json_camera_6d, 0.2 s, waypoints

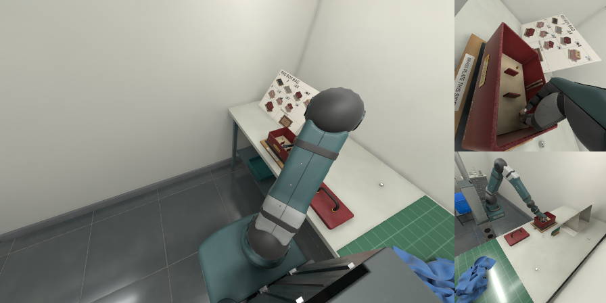R 401 -2 866, 21 66 72, 30 -75 60, 3, tips 15 35 124, 15 60 125, 7 45 63. Base. Head -23 49. Camera 712, 0 -65 -76
{"arm": {"position": [0.401, -0.002, 0.866], "rotation": [-0.932, -0.089, 0.351, 0.296, -0.747, 0.596], "gripper": 0.003, "thumb": [0.015, 0.035, 0.124], "index": [0.015, 0.060, 0.125], "middle": [0.007, 0.045, 0.063]}, "base": [0.000, 0.000, 0.000], "head": [-0.397, 0.859]}

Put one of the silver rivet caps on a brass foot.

{"arm": {"position": [0.401, 0.001, 0.870], "rotation": [-0.931, -0.088, 0.355, 0.298, -0.745, 0.596], "gripper": 0.000, "thumb": [0.016, 0.046, 0.121], "index": [0.018, 0.051, 0.122], "middle": [0.007, 0.045, 0.063]}, "base": [0.000, 0.000, 0.000], "head": [-0.397, 0.859]}
